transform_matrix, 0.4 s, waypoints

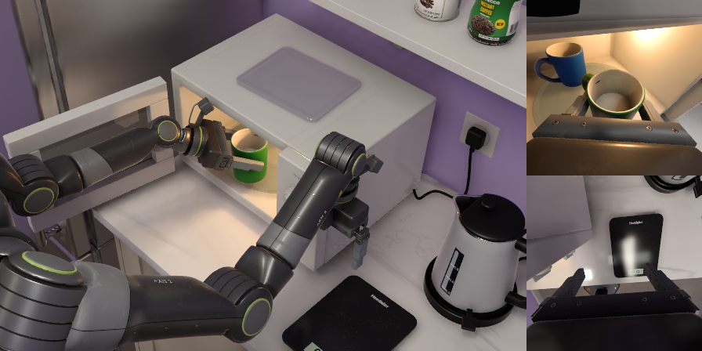R 641 -235 189, 0 0 -100, 0 -100 0, 110. L 765 91 124, 77 -49 -41, -54 -84 0, 78. Camera -86 -776 1199, 52 51 -69, 71 -71 1
right matrix: 1.000 0.001 -0.002 0.641 0.001 -1.000 0.000 -0.235 -0.002 0.000 -1.000 0.189; gripper: 0.110
left matrix: 0.348 -0.536 0.769 0.765 -0.220 -0.844 -0.489 0.091 0.911 0.001 -0.411 0.124; gripper: 0.078

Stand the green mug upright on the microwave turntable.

right matrix: 1.000 0.001 -0.001 0.641 0.001 -1.000 0.000 -0.235 -0.001 0.000 -1.000 0.189
left matrix: 0.358 -0.472 0.806 0.788 -0.192 -0.882 -0.431 0.097 0.914 -0.001 -0.406 0.118; gripper: 0.060
